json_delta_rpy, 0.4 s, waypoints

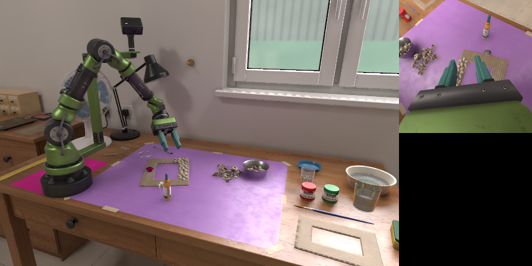R 321 223 120, 59 -50 -63, -64 -77 0, 43. Camera 755 -638 502, -33 89 -32, 94 35 0

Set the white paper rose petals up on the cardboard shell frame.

{"arm": {"position": {"x": -1.7, "y": -89.3, "z": -50.3}, "rotation": {"roll": 9.9, "pitch": 10.8, "yaw": -20.9}, "grip": 0.57}}
